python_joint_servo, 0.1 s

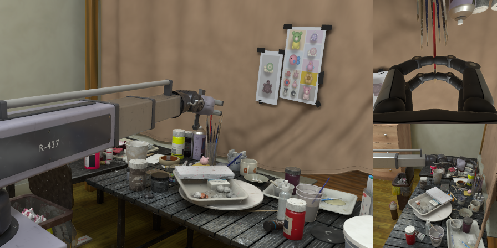R joints -18 154 154 -3 -12 -86, 1030 311 230, 94 29 -21, -29 96 1, 0, tips 19 -8 130, 18 6 130, -18 7 131, -18 -8 131. Torso joints 345. Camera -127 -582 455, 74 65 -20, 67 -74 5
arm.servo_j([-0.310, 0.154, 0.154, -0.061, -0.207, -1.502])
arm.gripper.move(0.000)
arm.move_thumb(0.019, -0.008, 0.130)
arm.move_index(0.018, 0.006, 0.130)
arm.move_middle(-0.018, 0.007, 0.131)
arm.move_ring(-0.018, -0.008, 0.131)
torso.move(0.345)

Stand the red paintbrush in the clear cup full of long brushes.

arm.servo_j([-0.310, 0.153, 0.153, -0.064, -0.196, -1.499])
arm.move_thumb(0.019, -0.007, 0.129)
arm.move_index(0.018, 0.003, 0.128)
arm.move_middle(-0.018, 0.004, 0.129)
arm.move_ring(-0.018, -0.004, 0.129)
torso.move(0.317)
